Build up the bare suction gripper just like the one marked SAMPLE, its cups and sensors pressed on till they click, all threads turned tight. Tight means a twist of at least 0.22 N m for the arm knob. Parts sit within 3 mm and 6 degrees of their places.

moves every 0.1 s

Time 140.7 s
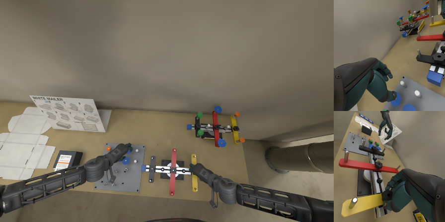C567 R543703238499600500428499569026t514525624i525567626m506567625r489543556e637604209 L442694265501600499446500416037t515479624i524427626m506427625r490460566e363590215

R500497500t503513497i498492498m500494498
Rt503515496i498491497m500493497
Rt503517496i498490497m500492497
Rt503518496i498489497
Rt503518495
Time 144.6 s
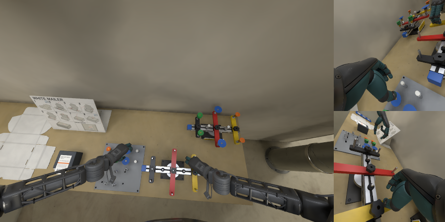C567 R539702246500600501428499570030t515531622i524575625m507576625r490540566e634609211 L442694265501600500446500416037t515479624i524427626m506427625r490460566e363590215

R510502485t495487502
R504502483t500485502
R497501483t503487502
R491501486t506491501
R486500492t506496500e495509500
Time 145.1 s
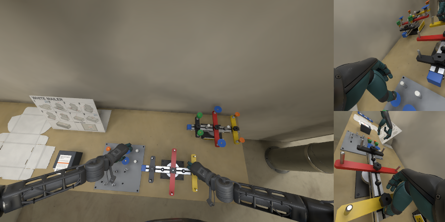C567 R540703239500600500428500570048t510513625i524575625m507576625r490540566e635608208 L442694265501600500446500416037t515479624i524427626m506427625r490460566e363590215

R485500498t506500500
R485500504t505504500
R488500509t504507500
R492500515t502510500
R498500518t500512500
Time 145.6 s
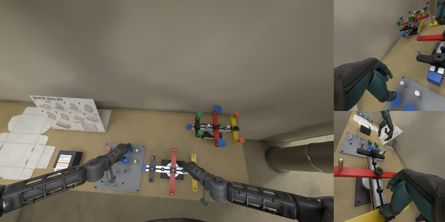C567 R534703240500600500428500570053t519508625i524575625m507576625r490540566e632613210 L442694265501600499446500416037t515479624i524427626m506427625r490460566e363590215

R505500519t496514499
R511500516t493511499
R517500513t491508499
R520501505t488500500
R519502496t488495501
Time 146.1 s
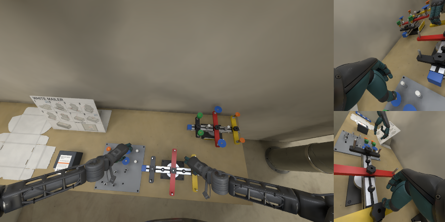C567 R538703247500600501429499570030t519530622i524575625m507576625r490540566e634610212 L442694265501600500446500416037t515479624i524427626m506427625r490460566e363590215

R514502493t490490501
Rt494487502
Rt499487501
Rt502491501
Rt504494501
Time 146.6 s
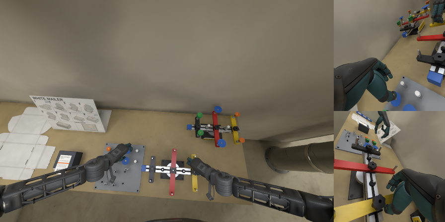C567 R541703245500600500428500570044t509517624i524575625m507576625r490540566e635607211 L442694265501600500446500416037t515479624i524427626m506427625r490460566e363590215

Rt504497501
Rt504499500
R501500496t505501500
R503501489
R500501485t505502500
